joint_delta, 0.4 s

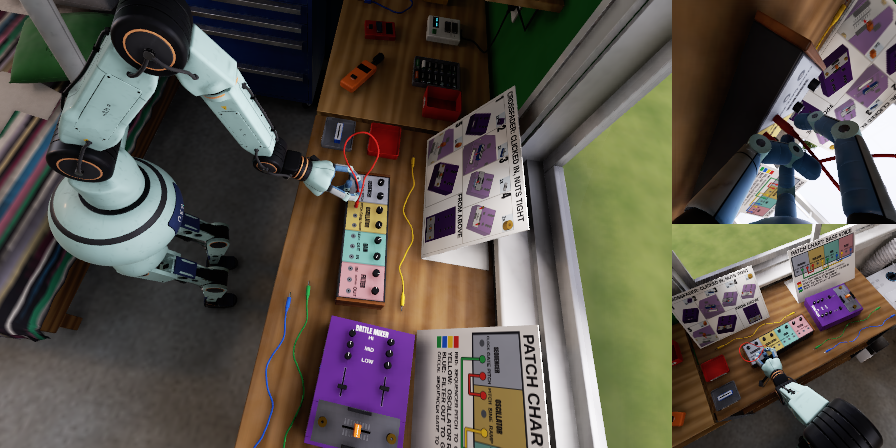R joints 2 29 126 14 -44 -5, 584 -58 960, 85 -19 -49, 48 -10 87, 29, tips 0 28 102, 17 12 145, -13 13 144. Torso joints 280. Base. Camera 434 -517 1759, 10 42 -90, 99 -10 6

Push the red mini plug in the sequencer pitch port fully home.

R501501499499501500497t500500500i499497501m500493502 B500500500
